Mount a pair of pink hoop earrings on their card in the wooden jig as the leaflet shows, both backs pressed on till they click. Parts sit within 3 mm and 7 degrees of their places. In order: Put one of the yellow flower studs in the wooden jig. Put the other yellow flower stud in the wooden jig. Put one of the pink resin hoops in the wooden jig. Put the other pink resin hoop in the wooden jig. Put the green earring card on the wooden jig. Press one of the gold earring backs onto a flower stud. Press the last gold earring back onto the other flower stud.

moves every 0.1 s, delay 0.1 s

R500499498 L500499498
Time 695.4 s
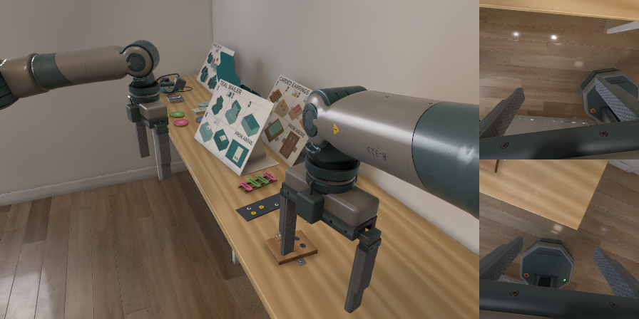C528 R529608350500600500558500418128e544527267 L444609443500600500558500419128e360553435

B501502500
B503506500
B506512500
L499500501 B509518501
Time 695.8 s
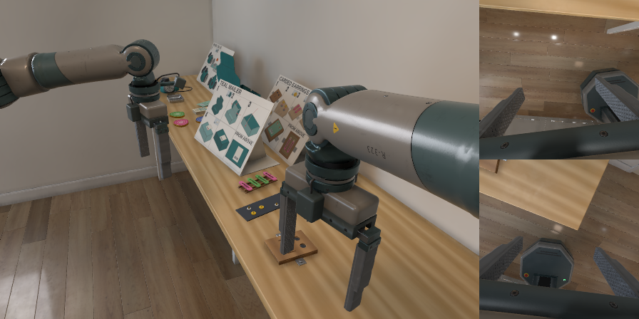C528 R529608351500600500558500418128e544527268 L444608444500600500558500419128e360553436

B512524501
B514530501
B517536502
B519541502
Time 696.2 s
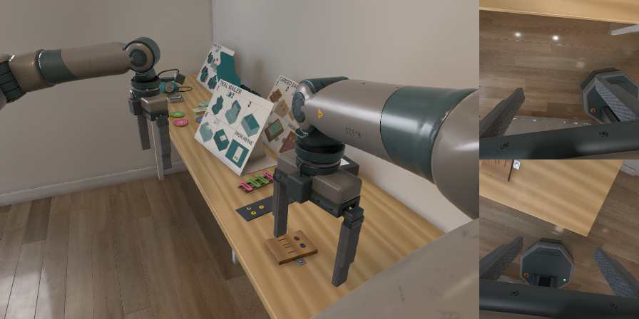C528 R526608364500600500558500419128e542527279 L441609457500600500558500419128e357553446

B522546502
B524550502
B526554502
B527558502
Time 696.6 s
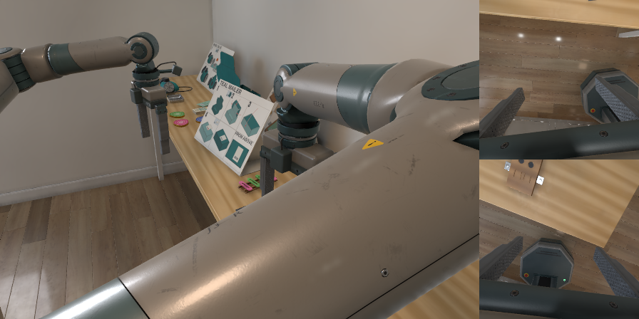C528 R522608387500600500559500419128e538527301 L436609479500600500559500419128e353553467

R499499499 B529561503
B530563503
B531565503
B532567503
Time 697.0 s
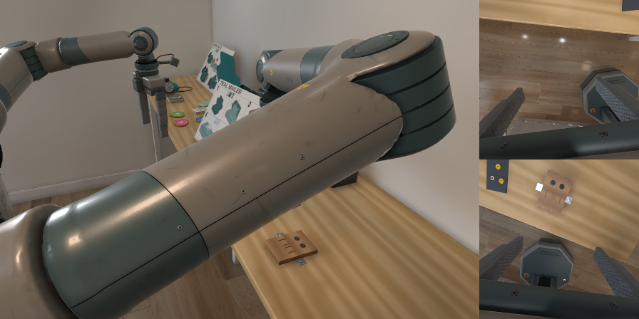C528 R516608416500600500559500419128e533527329 L429609508500600500559500420128e346553494

B533567503
B533567503
B532567503
B531567502
